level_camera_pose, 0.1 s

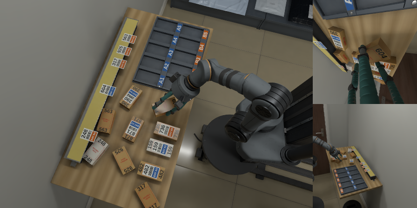R 27 1001 351, -53 83 -17, 79 56 26, 67. Camera 1028, 0 94 34, 100 0 0
R507750338447583483579556526067

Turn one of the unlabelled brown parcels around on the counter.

R507749338451583474573556539065
